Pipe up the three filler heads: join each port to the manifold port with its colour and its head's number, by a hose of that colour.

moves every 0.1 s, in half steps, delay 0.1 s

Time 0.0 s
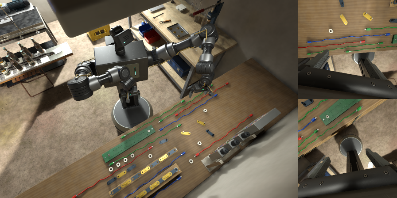C561 R469754386500600500403500476110e415669357 L591754398500600500403500476110e594670459

hold
R500494500 L500494500
R500482500e500482500 L500482500e500482500
R498464499e500464500 L500464500e500464500
R498448499e498448499 L499448502e500448500
R497440501e497444503 L497438501e497444501
R499440502e497444503 L497440501e497446501
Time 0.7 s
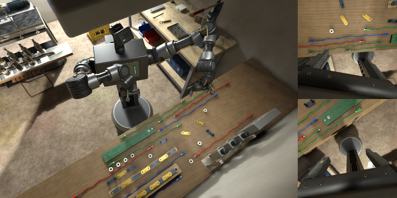C561 R469748386500600500403500476110e415664357 L591748398500600500403500476110e594664459

R500448500e499450502 L500446500e498450499
R500454500e500454500 L500454500e500452500
R501456498e501456498 L501456498e500454500
R500462500e503458497 L500462500e503458499
R500476500e506472495 L500476500e505470497
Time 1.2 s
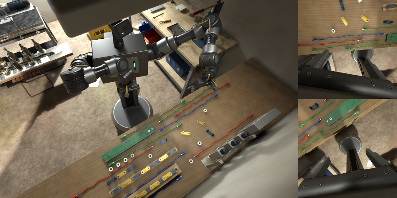C561 R469735386500600500403500476110e415652358 L591735398500600500403500476110e593652459

hold
hold
hold
hold
hold
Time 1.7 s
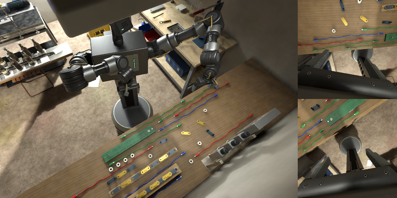C561 R469733386500600500403500476110e416649357 L591733398500600500403500476110e594648458

hold
L502500501498498499500
L509506497494496500500
L520510496489494501500
L532516493482490503500e521534538
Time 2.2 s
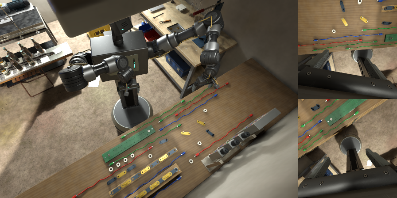C561 R469733386500600500403500476110e416649357 L592733398500600499403500475110e594649459

L538522491476488503500e527544548
L544530487472484504500e531558556
L546536481467482504500e534574557
L547546471465478506500e538594558
L546554462462476507500e538606554
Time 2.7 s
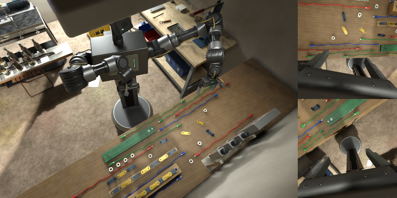C561 R469733386500600500403500476110e416649357 L601739395498598480406491466110e601661470

L540562452460474508500e534620544
L532566439459474510500
L518572424458474512500e527644515
L502572408460474513500e523654495
L482570391460476515500e514656475
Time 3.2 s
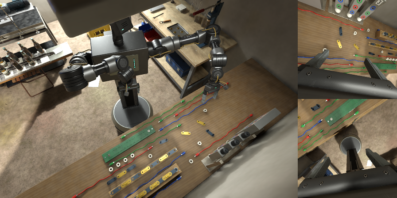C561 R469732387500600500403500476110e415649357 L609753383498587450416471453110e609688479

L464564375462478515500e504652453
L443552360464480516500e495642429
L425538353466482514500e487624408
L407524349470486514500e479610393
L394508351473488512500e470594382
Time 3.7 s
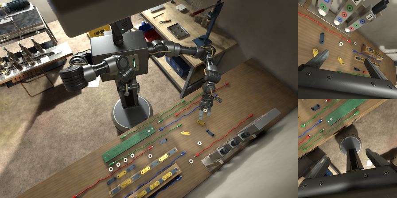C561 R469733386500600500403500476110e416648357 L600767355499568427430448452110e609723466

L380492355476490511500e462580375
L375478364477492507500e457560375
L371468376479496506500e455544377
L377462392482498505500e453528384
L382458408484498503500e453516395
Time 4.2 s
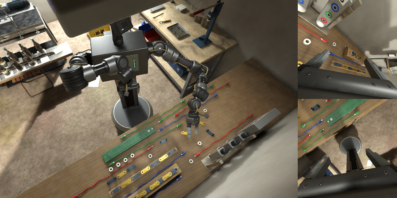C561 R469733386500600500403500476110e416648357 L574766322500553415438434458110e601740438

L394458425487498502500e457506409
L408462440489500503500e461500423
L424466455491500501500e467496437
L443472467494500500500e476496455
L464482482496500499500e484498472
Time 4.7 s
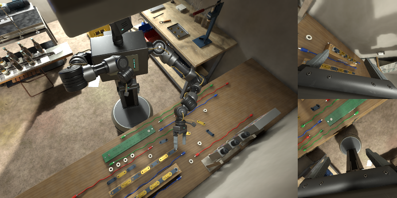C561 R469733386500600500403500476110e416648357 L550757305499544410440428465110e591741417

L483490493e492500487
L494496498e499500497
hold
hold
hold
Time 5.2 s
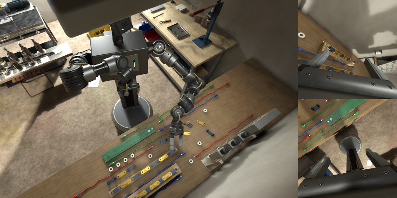C561 R469732386500600500403500476110e416648357 L545754302499543410440428466110e588741413

hold
R500500500500502500500
R504500501501506498500
R508500500502510494500
R513500500504516493500 L500500500
R515500500505520491500
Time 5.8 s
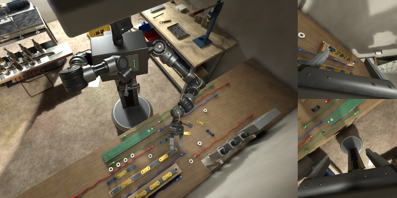C561 R470733386502600501402502480110e415649357 L546754302499543410440428466110e588741413

R519500500507528490500
R525498500509532486500
R530496499511538485500
R534496498514544483500
R535496496518550483500
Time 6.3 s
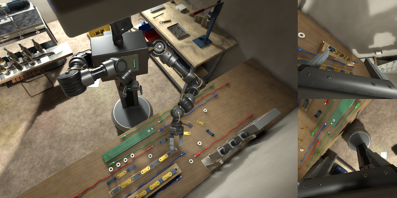C561 R475732386512599506401512505110e413653353 L545755302499543410440428466110e588741413

R538494493521556481500
R540490492522560482500
R542488488527566481500
R544488487533570481500
R546486481538574480500
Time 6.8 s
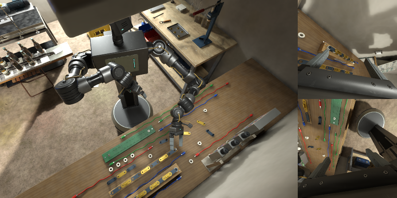C561 R484730384531594513418520553110e409660348 L545755302499543410440428466110e588741413

R546482475541578482500
R544480468546582481500
R543478463552584481500
R541478456556586482500
R539478449562588482500
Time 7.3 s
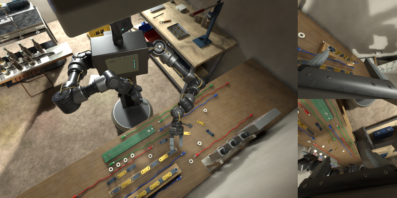C561 R495726377555582518469500595110e401673341 L545755302499543410440428466110e588741413

R533478441568590484500
R529478434574590484500
R522480425577590482500
R515484419579590481500
R509488413584590480500
